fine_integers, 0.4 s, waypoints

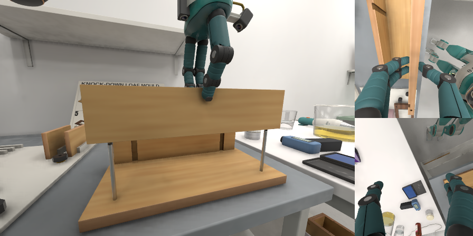R 317 -370 257, 0 -1 -100, 1 100 -1, 126, tips 0 -75 146, 12 74 147, -12 74 147. L 397 -8 187, 1 0 -100, -93 -37 -1, 13, tips 0 15 145, 12 -15 147, -12 -15 147. Base. Head 7 9. Camera 196 11 172, 98 11 -15, 12 -99 0
31683,-36953,25712,147,31375,-112,12610,0,-7489,14559,1151,7363,14674,-1151,7363,14674,39749,-821,18711,-25948,17647,-87,1273,0,1502,14540,1151,-1472,14658,-1151,-1488,14667,0,0,0,1162,1501

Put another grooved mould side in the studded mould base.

31644,-36971,25737,146,31372,-113,12610,0,-7487,14560,1151,7360,14675,-1152,7360,14675,39728,-817,14550,-25950,17644,-92,0,0,96,13940,1152,-206,14169,-1152,-375,14254,-12,3,1,1137,1501
